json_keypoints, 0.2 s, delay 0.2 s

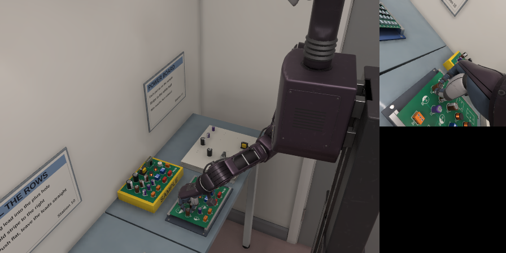R 369 20 850, 3 0 -100, 100 8 3, 4, tips 13 27 104, 13 51 106, 6 38 53, -8 36 47, -18 35 43. Base. Camera 63 790 1792, 29 -76 -59, -94 -33 -3
{"arm": {"points": [365.1, 20.3, 969.9, 357.2, 18.8, 849.6, 381.3, 20.8, 850.4], "thumb": [13.3, 27.4, 104.4], "index": [13.4, 50.7, 105.5], "middle": [5.8, 37.7, 52.5], "ring": [-8.3, 35.9, 47.0], "little": [-18.3, 35.3, 42.6]}, "base": [0.0, 0.0, 0.000]}

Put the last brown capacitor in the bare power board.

{"arm": {"points": [367.8, 18.8, 968.8, 361.9, 17.4, 848.5, 381.8, 19.0, 849.2], "thumb": [13.8, 39.3, 101.2], "index": [15.2, 38.4, 101.4], "middle": [5.7, 37.7, 52.4], "ring": [-8.5, 35.2, 47.5], "little": [-18.0, 35.3, 42.5]}}
